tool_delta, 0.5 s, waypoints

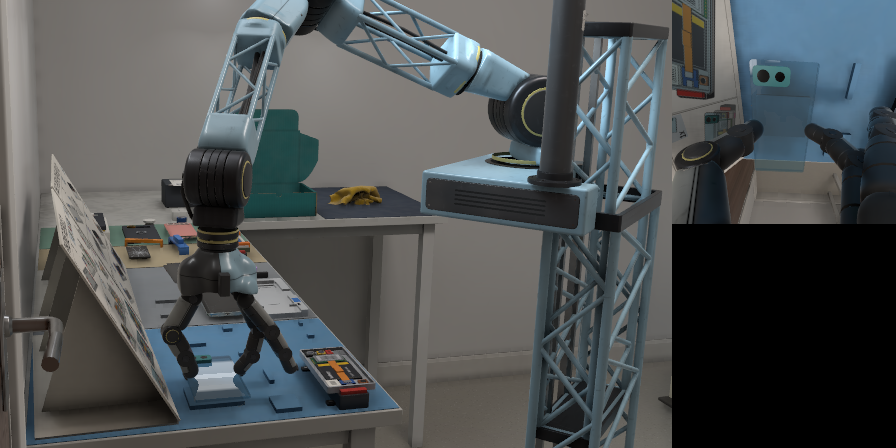R -163 477 1233, -1 100 0, 95 1 30, 52, tips 0 -38 176, 30 108 170, 0 37 178, -30 106 171. Base. Camera 1336, 1 21 98, 100 -3 0

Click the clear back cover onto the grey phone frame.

R500500495500500500486t500510497i500493503m500483496r500491504 B500500500
